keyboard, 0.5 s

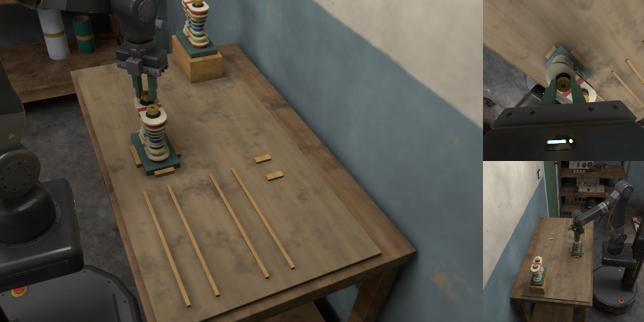R -210 641 953, 0 100 0, 94 0 -33, 26. Camera 823, 3 67 74, 100 -4 0

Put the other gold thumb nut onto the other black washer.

> r1 z15
